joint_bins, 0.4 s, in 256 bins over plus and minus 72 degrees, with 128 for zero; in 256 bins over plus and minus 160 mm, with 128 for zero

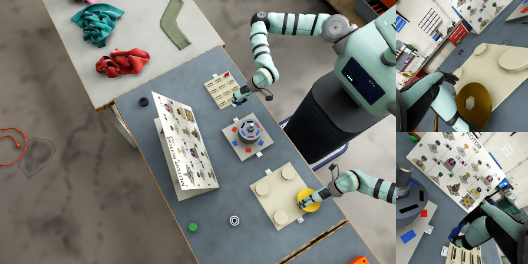R joints 67 63 -52 117 85 -113 119, 526 -226 124, 0 0 -100, 94 -34 0, 12, tips 13 22 104, 12 56 105, 6 37 55. L joints 92 83 -109 125 44 -55 109, 485 279 44, 8 0 -100, -100 1 -8, 81, tips 13 22 96, 17 -101 97, 3 -102 98. Torso joints 230. Base. Camera 930 186 1279, -14 -31 -94, -86 50 -4

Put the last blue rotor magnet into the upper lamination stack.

154 106 111 116 151 100 170 0 128 128 128 128 128 128 128 129 127 128 128 128 128 128 128 128 255 128 128 128 128 128 128 128 128 128 128 128 128 128
